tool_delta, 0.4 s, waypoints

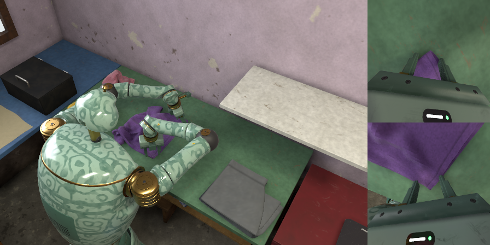R -156 1277 1023, -2 100 4, 98 1 19, 51. L -5 1273 1251, 34 94 8, 24 0 -97, 51. Base. Camera 1296, 0 72 69, 100 0 0

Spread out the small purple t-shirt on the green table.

R500500503500500500500 L500500503500500500500 B500500500
